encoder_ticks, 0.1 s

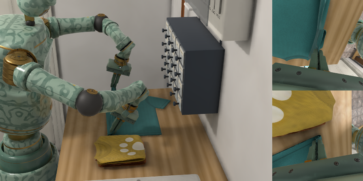R joints 90 35 -96 89 142 -116 2, 443 -187 779, -51 0 -86, -86 0 51, 4. L joints 103 25 -96 97 140 -109 17, 451 83 860, -30 1 -95, -95 0 30, 3. Torso joints 221. Base. Camera 456 -1480 1631, 6 89 -46, 100 -7 -1
3077,2452,952,3061,3667,734,2071,4,3218,2328,954,3151,3642,807,2238,3,221,0,0,2048

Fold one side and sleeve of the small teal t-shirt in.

3077,2451,952,3061,3667,734,2071,6,3223,2338,955,3182,3642,816,2253,0,221,0,0,2048
